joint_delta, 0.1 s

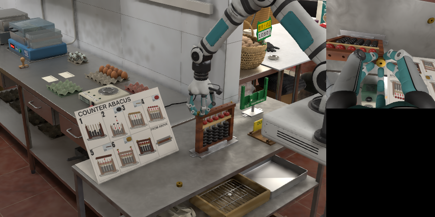R joints -6 43 97 0 40 -39, 619 61 209, 0 0 -100, 71 70 0, 32, tips 0 -24 147, 23 -7 146, 14 19 146, -14 20 146, -24 -8 147. Torso joints 866. Base. Camera -635 1212 987, 73 -55 -41, -61 -79 0

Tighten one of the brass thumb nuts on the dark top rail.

R500500499499501236501t500500500i500500500m500500500r500500500l500500500
